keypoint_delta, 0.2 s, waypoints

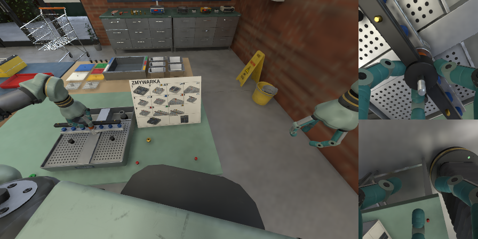R 451 368 227, 0 100 0, -66 0 -75, 48, tips 0 -32 147, 28 16 147, -28 16 147. L -486 506 382, 0 100 2, -4 -2 100, 32, tips 0 29 145, 20 -12 146, -16 -10 145. Base. Camera 654, 0 78 63, 100 0 0

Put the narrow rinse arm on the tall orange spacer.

R500500500503500503498500496t500500500i500500500m499499500 L500501500501500477499499524t500494498i493505497m505502498 B500500500
